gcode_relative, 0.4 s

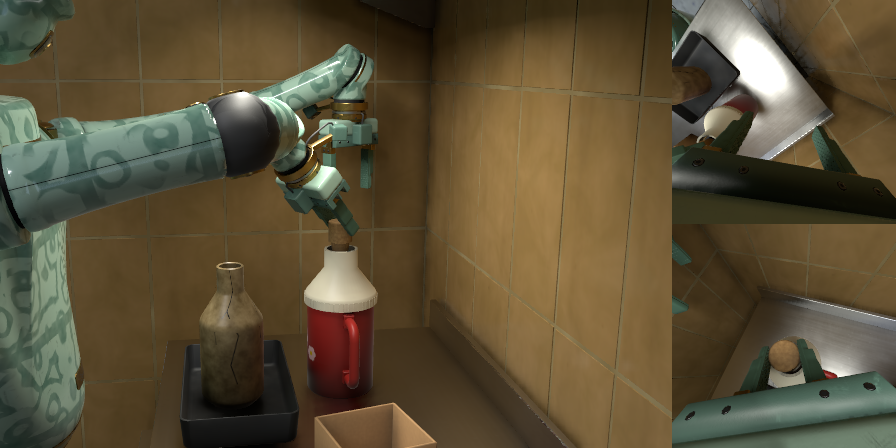R 551 144 280, 57 32 -76, 49 -87 0, 37. L 602 318 318, 0 0 -100, 84 54 0, 83. Base. Camera 303 -997 534, 20 96 -21, 98 -20 1

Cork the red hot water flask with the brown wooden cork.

T1 G91 G1 X-0.2 Y-0.2 Z-8.1 A0.0 B0.0 C0.0 S28.4
